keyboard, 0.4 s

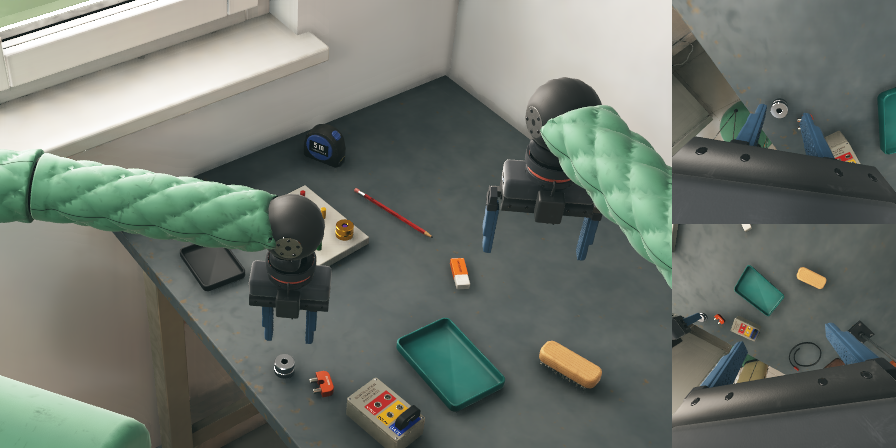R 297 978 1039, 0 100 0, 100 0 -7, 110. L -18 1211 1087, 0 100 0, 100 0 -7, 48. Camera 2103, 3 68 74, 100 -4 0

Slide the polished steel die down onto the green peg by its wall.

L> a4 f43 s9 x40
